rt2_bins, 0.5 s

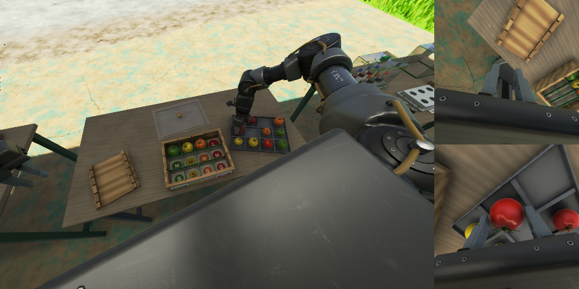R 497 -374 48, 0 0 -100, 56 -83 0, 63. L 460 370 307, 0 0 -100, 40 -92 0, 26. Base. Head -28 59. Camera 110 -31 711, 45 -23 -86, -46 -89 0

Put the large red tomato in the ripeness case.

0 127 128 128 128 128 128 134 128 128 128 128 128 128 194 128 128 128 128 128
